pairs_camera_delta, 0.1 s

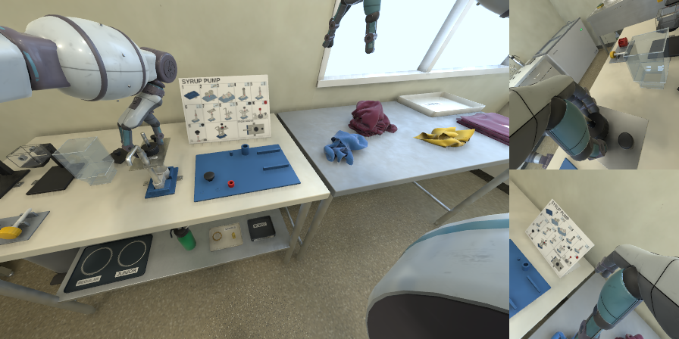R 279 -379 509, 0 73 68, -54 -57 62, 119, tips 21 -14 152, 30 130 154, 6 130 155. L -361 -81 582, 1 74 68, 49 -59 64, 55, tips 22 -20 154, 34 -95 155, 9 -95 155. Base. Camera 480, 0 -73 -68

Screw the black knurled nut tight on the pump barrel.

R: position x=+0 y=+0 z=+1 thumb thumb_x=+0 thumb_y=+0 thumb_z=+0 | L: position x=+0 y=+0 z=+1 grip=-2 thumb thumb_x=+0 thumb_y=-2 thumb_z=+0 index index_x=+0 index_y=+2 index_z=+0 middle middle_x=+0 middle_y=+2 middle_z=+0 | base forward=+0 left=+0 turn_left=+0.0
